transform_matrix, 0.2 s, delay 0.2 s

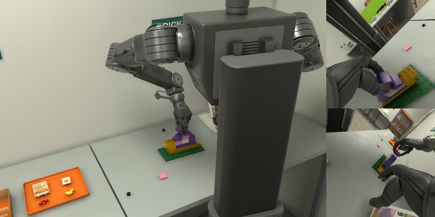R 381 -140 92, 0 0 -100, -22 97 0, 54, tips 12 6 104, 20 73 106, 5 73 105, -8 34 56, -18 33 50. L 343 79 121, 0 0 -100, 99 17 0, 26, tips 13 -20 104, 19 -58 105, 5 -58 105, -9 -36 47, -18 -35 42. Base. Camera -761 405 817, 86 -20 -46, -24 -97 -3
right matrix: -0.975 -0.223 -0.001 0.381 -0.223 0.975 0.001 -0.140 0.000 0.002 -1.000 0.092; gripper: 0.054; thumb: 0.012 0.006 0.104; index: 0.020 0.073 0.106; middle: 0.005 0.073 0.105; ring: -0.008 0.034 0.056; little: -0.018 0.033 0.050
left matrix: -0.169 0.986 0.001 0.343 0.986 0.169 -0.005 0.079 -0.005 0.000 -1.000 0.121; gripper: 0.026; thumb: 0.013 -0.020 0.104; index: 0.019 -0.058 0.105; middle: 0.005 -0.058 0.105; ring: -0.009 -0.036 0.047; little: -0.018 -0.035 0.042
base: 0.000 0.000 0.000

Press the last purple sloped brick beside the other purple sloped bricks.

right matrix: -0.975 -0.223 -0.001 0.381 -0.223 0.975 0.002 -0.140 0.000 0.002 -1.000 0.092; thumb: 0.012 0.005 0.104; index: 0.020 0.072 0.106
left matrix: -0.168 0.986 0.009 0.348 0.986 0.168 -0.012 0.078 -0.014 0.007 -1.000 0.109; gripper: 0.011; thumb: 0.016 -0.049 0.093; index: 0.018 -0.041 0.100; middle: 0.004 -0.043 0.099
